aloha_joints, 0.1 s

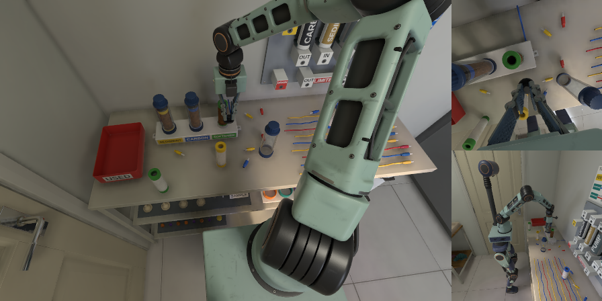R joints 34 44 54 105 -43 55 -141, 508 46 176, -1 0 -100, 0 -100 0, 14. Torso joints 438. Base. Head -8 57. Camera -10 126 741, 54 -7 -84, -13 -99 0
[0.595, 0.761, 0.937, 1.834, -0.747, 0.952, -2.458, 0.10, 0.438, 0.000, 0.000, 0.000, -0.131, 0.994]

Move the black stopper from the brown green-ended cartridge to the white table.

[0.548, 0.805, 0.864, 1.903, -0.821, 0.842, -2.378, 0.00, 0.438, 0.000, 0.000, 0.000, -0.131, 0.994]
